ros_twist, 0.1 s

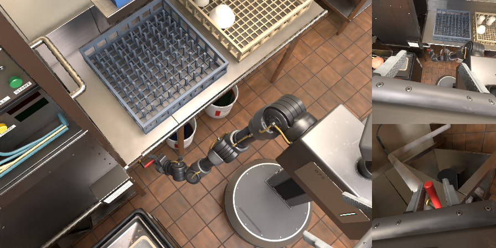R 432 -578 668, 26 -76 -60, 4 63 -78, 36. L 309 -32 1667, 9 -74 -66, -99 3 -17, 110. Camera 540 -183 2305, -21 -25 -95, -77 64 0

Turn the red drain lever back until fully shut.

right_twist: {linear: {x: -0.001, y: -0.001, z: 0.000}, angular: {x: 0.00, y: 0.00, z: 0.00}}
right_gripper: {position: 0.040}
left_twist: {linear: {x: 0.000, y: -0.001, z: 0.000}, angular: {x: 0.00, y: 0.00, z: 0.00}}
left_gripper: {position: 0.110}
